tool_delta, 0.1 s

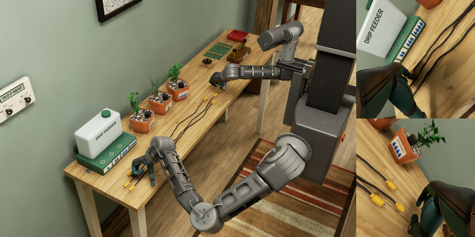R 210 1185 1746, 23 90 36, -79 -4 61, 11, tips 17 28 106, 17 66 108, 6 43 74, -10 40 66. L -174 1220 1101, -10 93 -36, 80 -14 -58, 72, tips 15 12 123, 15 -106 124, 6 -44 74, -10 -40 66. Base. Camera 1239, -1 63 78, 100 2 0

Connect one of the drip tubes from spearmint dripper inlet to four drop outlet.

R500500500500500500499t500500500i500500500m499500500r500500500 L500489497500500500501t501499500i500500500m500500500r500500500 B500500500
